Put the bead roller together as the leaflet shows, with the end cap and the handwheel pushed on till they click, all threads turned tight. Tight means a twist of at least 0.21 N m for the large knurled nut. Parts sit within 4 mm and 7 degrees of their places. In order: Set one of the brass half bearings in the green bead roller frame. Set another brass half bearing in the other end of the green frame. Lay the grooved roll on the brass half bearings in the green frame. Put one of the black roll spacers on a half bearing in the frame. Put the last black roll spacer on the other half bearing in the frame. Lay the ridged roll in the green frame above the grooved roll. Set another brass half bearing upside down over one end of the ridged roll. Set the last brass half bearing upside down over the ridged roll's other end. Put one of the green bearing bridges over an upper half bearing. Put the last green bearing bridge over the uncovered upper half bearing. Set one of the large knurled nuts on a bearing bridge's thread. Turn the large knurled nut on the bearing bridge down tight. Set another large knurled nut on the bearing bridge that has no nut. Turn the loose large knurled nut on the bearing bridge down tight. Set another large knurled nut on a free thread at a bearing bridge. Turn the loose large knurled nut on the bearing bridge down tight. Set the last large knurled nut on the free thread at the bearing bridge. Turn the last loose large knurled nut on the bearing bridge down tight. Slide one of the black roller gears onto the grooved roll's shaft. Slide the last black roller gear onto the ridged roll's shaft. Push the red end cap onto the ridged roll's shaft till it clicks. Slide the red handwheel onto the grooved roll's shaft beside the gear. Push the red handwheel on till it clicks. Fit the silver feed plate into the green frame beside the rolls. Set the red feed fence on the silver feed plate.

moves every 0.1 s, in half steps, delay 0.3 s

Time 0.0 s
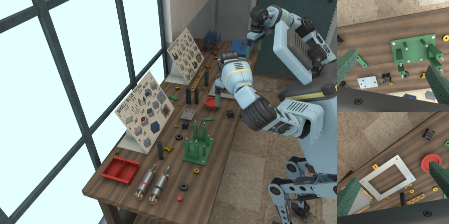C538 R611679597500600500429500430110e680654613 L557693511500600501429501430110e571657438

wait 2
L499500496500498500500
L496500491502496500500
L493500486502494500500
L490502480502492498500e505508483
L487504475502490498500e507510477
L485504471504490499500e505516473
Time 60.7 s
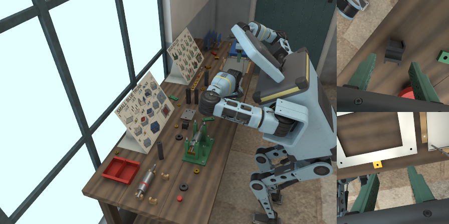C538 R608722659500600500536500593046e676698677 L579753571500600500401500489054e536695506

L500530500
L500520498
hold
hold
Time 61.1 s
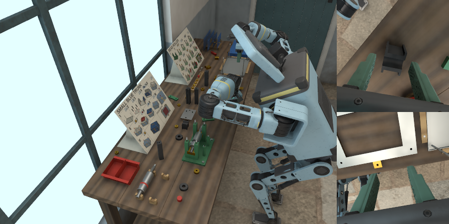C538 R608722659500600500536500593046e676698677 L579760570500600500401500489054e536698506

L500500502500500500466
hold
L500500500
hold
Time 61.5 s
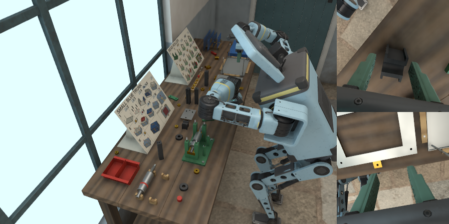C538 R608722659500600500536500593046e676698677 L579763570500600501401500489053e536700506

hold
hold
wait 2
L498500500
hold
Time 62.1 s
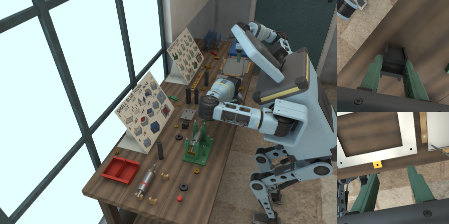C538 R608722659500600500536500593046e676698677 L579763570500600501401500489032e536700506

hold
L498494500
L498470500500498500500
L498436498500496500500
Re500500500 L490406488500488500500e502442478
L478388475500480500500e502430460
L462388454500476500500
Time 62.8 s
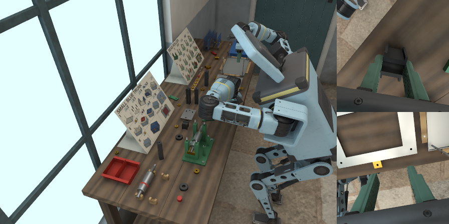C538 R607722659500600500536500593046e676698677 L578758570500600501401500488032e536696505

L450402435500472500500
L436420420500468500500
L430438413498464500500
L425452405498462500500e505488383
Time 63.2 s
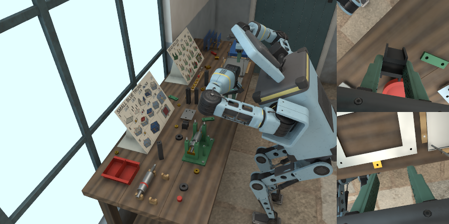C538 R608722659500600500536500593046e676698678 L573736563500600501404500473032e535684492

L424464403500462500500e513494382
L422474401500462500500
L418480398498460500500
L418486398498460502500
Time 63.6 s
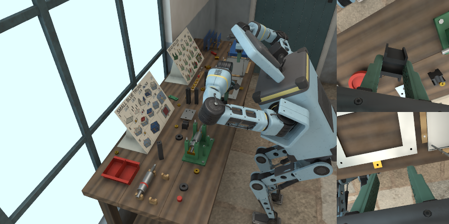C538 R608722659500600500536500593046e676698677 L557723544500600501414501448032e536681467

L418490398500462502500
L419494396500464500500e536524413
L419494396500466500500e537518426
L418496398498470500500e535518436
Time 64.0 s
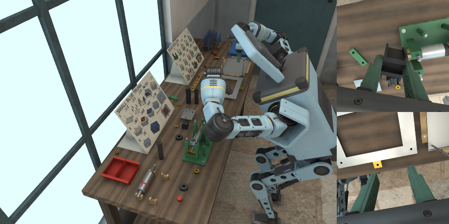C538 R608722659500600500536500593046e676698677 L540719522499600501433500426032e541686444

L420502402498472502500
L431520415500478502500
L448536434500484500500
L471544464
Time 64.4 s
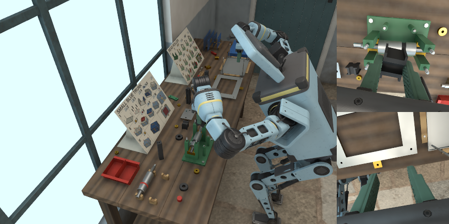C538 R608722659500600500536500593046e676698677 L523718500500600501452501412032e549691430

L490542490
L500528502498500502500
hold
L500500500
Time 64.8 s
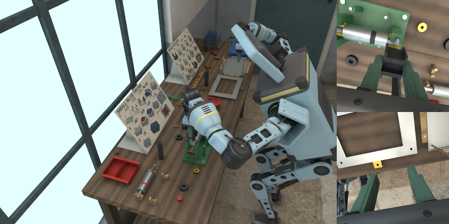C538 R608722659500600500536500593046e676698677 L513724488500600502462502408032e552695425

hold
L500500500
hold
hold
L500498500
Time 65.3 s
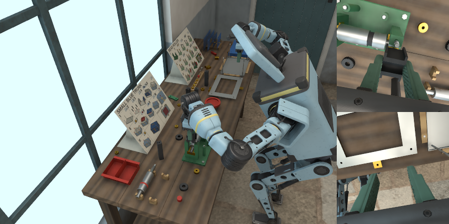C538 R608722659500600500536500593046e676698677 L513728488499600501462500408032e552696425

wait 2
L500500500
L500504500
L500506500
L500508500
L500508500
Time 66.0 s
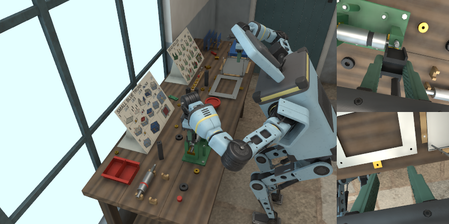C538 R608722659500600500536500593046e676698677 L513729488499600501462500408032e552696425

L502508502
L502508502
L500508500
L500510500
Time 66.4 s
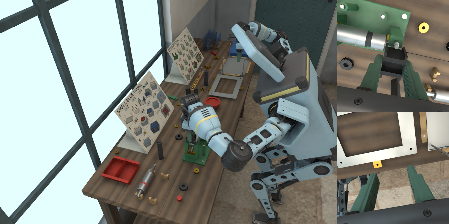C538 R608722659500600500536500593046e676698677 L513731488499600501462500408032e552697424

L500510500500500498500
L500510500
L500510500
L500508500
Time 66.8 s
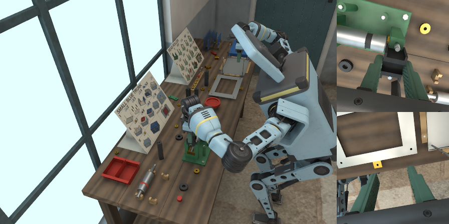C538 R608722659500600500536500593046e676698677 L513733489500600501462501408032e552698424

L500508500
L500508500
L500510500
L500510500
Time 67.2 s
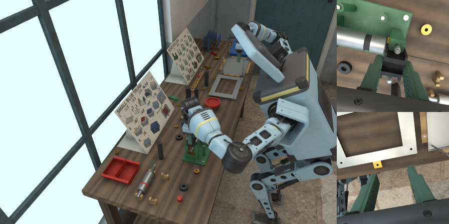C538 R608722659500600500536500593046e676698677 L513736489500600501462501408032e552699424

L500510500
L502510500
L502510500
L500508500e502494500
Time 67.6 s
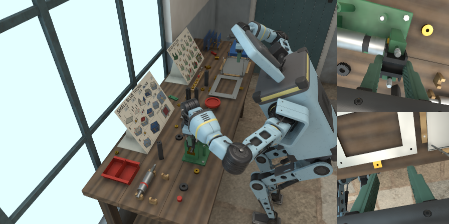C538 R608722659500600500536500593046e676698677 L513738489500600501462501408032e552700424

L500508500
L500508500
L500510500
L500510500
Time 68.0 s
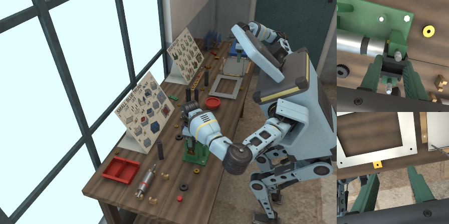C538 R608722659500600500536500593046e676698678 L513740489500600501462501408032e553699423

L500508500
L502508500
L502510500
L500510500
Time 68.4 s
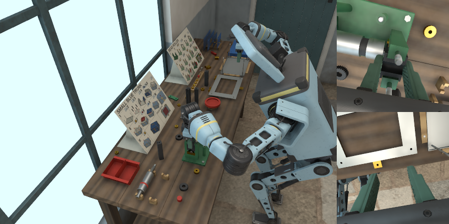C538 R608722659500600500536500593046e676698678 L513743489500600501462501408032e553700423

L500510500
L500506500
L500502500
hold
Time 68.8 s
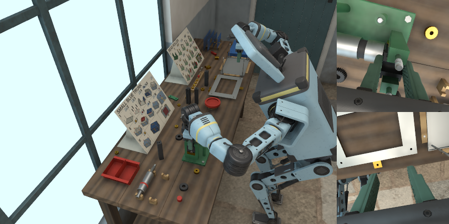C538 R608722659500600500536500593046e676698678 L513745489500600501462501408032e553701423

hold
L500498500
hold
hold
hold
L500500500500500500514
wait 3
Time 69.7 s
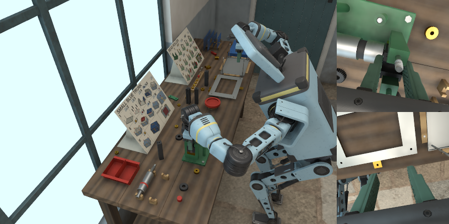C538 R608722659500600500536500593046e676698678 L513745489500600501462501408032e553701423

L500490500
L500462500
L499432506500506500506
L499410516500520500500
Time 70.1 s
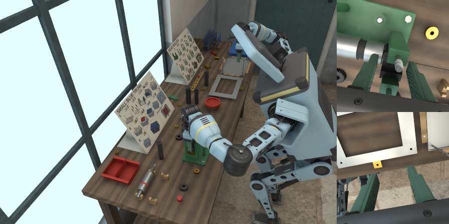C538 R608722659500600500536500593046e676698678 L513745488500600501462501408046e553701423

L496406540500536500500
L493424578500552500500e458456565
L493454609498564500500
L491488625498574502500
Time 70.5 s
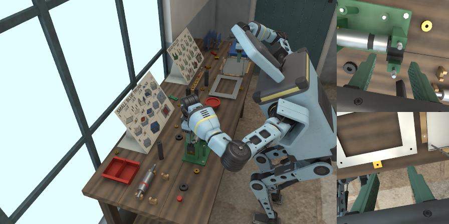C538 R608722659500600500536500593046e675698678 L513727492500600501449501414052e549695428

L491514629500580500500
L489530628502582500500e458502606
L489542624502582500500e467506604
L491556618500578500500
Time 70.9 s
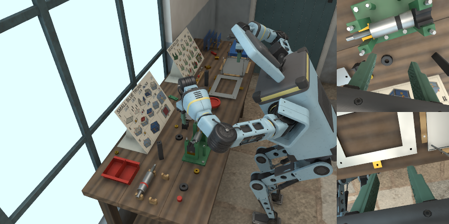C538 R608722659500600500536500593046e676698678 L511723518500600500412500453052e538690449

L491572606500572500500
L493592584500562500500
L495596556502546500500
L497580526502526500500e497532516
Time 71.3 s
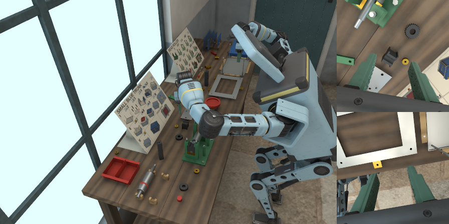C538 R608722659500600500536500593046e675698678 L510734544501600499400501509052e532694472

L499556506502512502500e498522500
L500526498e499510494
hold
hold
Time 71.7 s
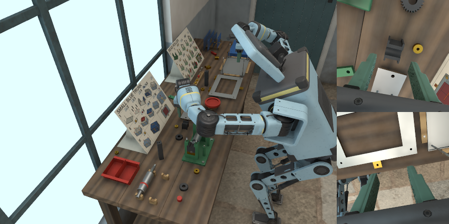C538 R607722659500600500536500593046e676698677 L509751552500600500405500532052e531701478

L500502500
hold
hold
hold
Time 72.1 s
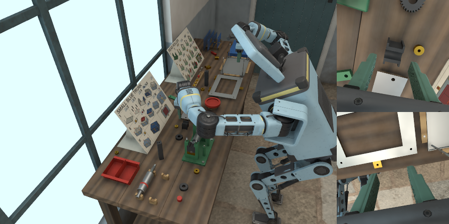C538 R608722659500600500536500593046e676698677 L509752551500600500405500532052e531702477

hold
L498518500
L498534500
L498538498
L500534498502502500500
L500530500
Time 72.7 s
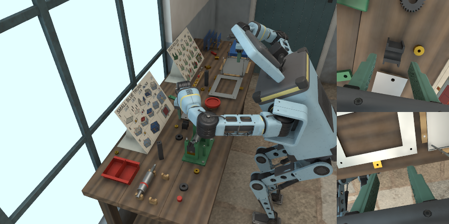C538 R608722659500600500536500593046e676698677 L509754551500600500405500532052e531704477

L500526500500500500500
L500514500
hold
L500500500
